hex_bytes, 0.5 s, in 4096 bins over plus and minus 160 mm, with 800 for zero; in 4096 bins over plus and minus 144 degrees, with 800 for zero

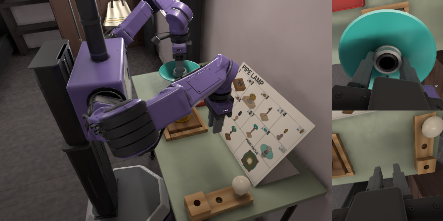R 134 554 561, 0 100 0, 29 0 -96, 22. L 30 491 826, 0 100 0, -7 0 -100, 51. Base. Camera 1545, -3 65 76, 100 5 0

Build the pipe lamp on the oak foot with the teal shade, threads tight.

800800800800800800C328008008008008007404CF800800800
